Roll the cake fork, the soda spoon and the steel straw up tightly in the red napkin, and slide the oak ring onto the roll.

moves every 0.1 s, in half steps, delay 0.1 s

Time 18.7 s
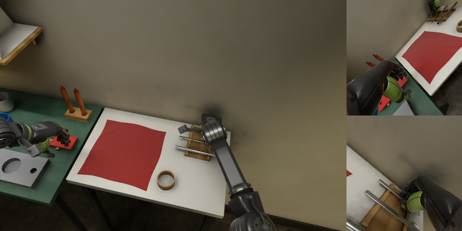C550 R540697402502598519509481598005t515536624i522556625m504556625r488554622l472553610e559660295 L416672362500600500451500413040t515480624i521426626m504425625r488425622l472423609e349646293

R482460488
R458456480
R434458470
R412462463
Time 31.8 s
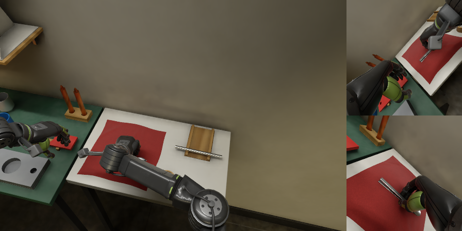C550 R465698371501600507508493599008t516535625i521560625m504558625r487555622l473557610e531651304 L416672362500600500451500413040t515480624i521426626m504425625r488425622l472423609e349646293

Ri500508500l501509500
Rt500494500i500504500r500509500l500507500
Rl500504499
hold
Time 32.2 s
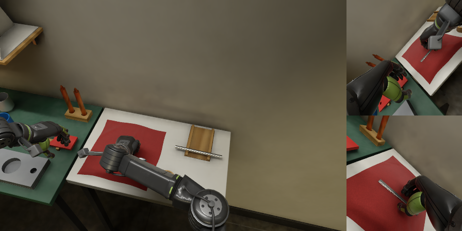C550 R465698371501600507508493599027t515526625i521568625m504568625r487567622l473568610e531651304 L416672362500600500451500413040t515480624i521426626m504425625r488425622l472423609e349646293

hold
hold
hold
R500494498
R500488498
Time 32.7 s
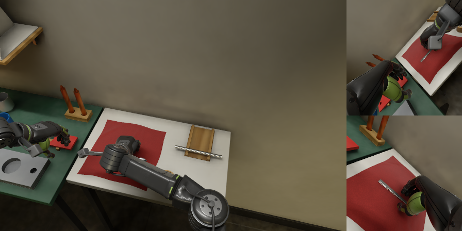C550 R465698371501600507508493599027t515526625i521568625m504568625r487568622l473570609e531651304 L416672362500600500451500413040t515480624i521426626m504425625r488425622l472423609e349646293

R506474498
R516456498e508486500
R538448500
R566448504
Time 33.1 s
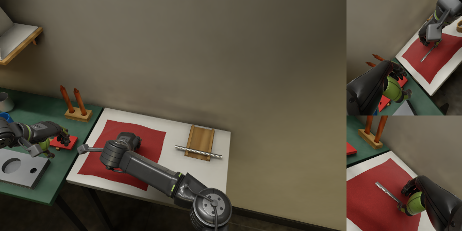C550 R467691371501600507508493599027t515526625i521568625m504568625r487568622l473570609e532649304 L416672362500600500451500413040t515480624i521426626m504425625r488425622l472423609e349646293

R592458507500502500500
R612470509500504502500
R622482509500504502500
R622488507500504500500
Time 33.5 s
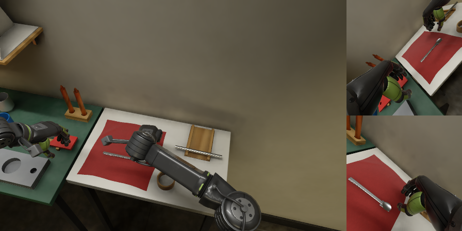C550 R489684373500600507510493599027t515526625i521568625m504568625r487568622l473570609e547645301 L416672362500600500451500413040t515480624i521426626m504425625r488425622l472423609e349646293

R620492507
R618494509500502500500
R618500509500504500500e560516466
R614508509e554518464
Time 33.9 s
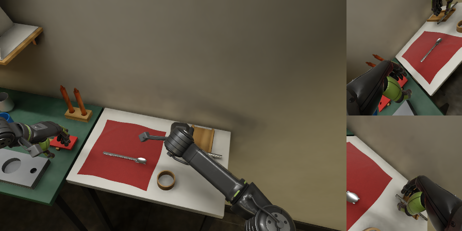C550 R515682376500600507512493599027t515526625i521568625m504568625r487568622l473570609e564645293 L416672362500600500451500413040t515480624i521426626m504425625r488425622l472423609e349646293

R594514507
R562512502
R530504500
R512502500
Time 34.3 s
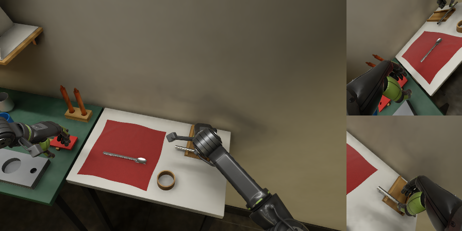C550 R532685377500600507513493599027t515526625i521568625m504568625r487568622l473570609e573648287 L416672362500600500451500413040t515480624i521426626m504425625r488425622l472423609e349646293

hold
hold
hold
R502508496
R502520496
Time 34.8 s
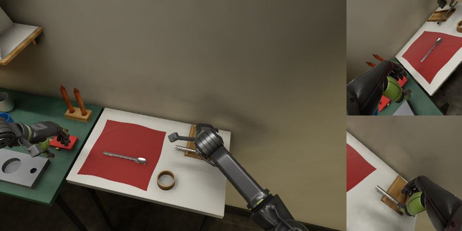C550 R533686378501600507513493599027t515526625i521568625m504568625r487568622l473570609e574648287 L416672362500600500451500413040t515480624i521426626m504425625r488425622l472423609e349646293

R502536498
R502542498500502500500
R502538498
R502526498
